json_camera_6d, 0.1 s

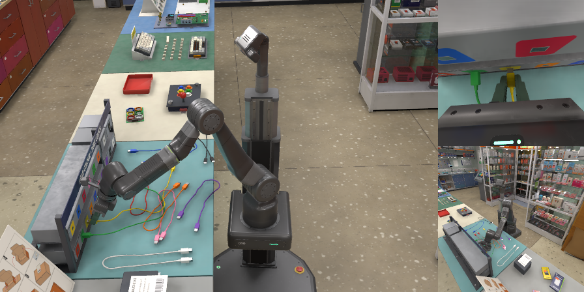R -455 266 1757, -46 75 48, 0 -54 84, 15. Base. Camera 1228, -3 -84 -54
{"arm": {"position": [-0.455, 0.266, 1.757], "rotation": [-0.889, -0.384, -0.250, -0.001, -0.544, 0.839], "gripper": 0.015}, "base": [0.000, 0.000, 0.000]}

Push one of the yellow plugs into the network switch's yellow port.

{"arm": {"position": [-0.466, 0.268, 1.758], "rotation": [-0.882, -0.393, -0.259, -0.001, -0.548, 0.837], "gripper": 0.000}, "base": [0.000, 0.000, 0.000]}
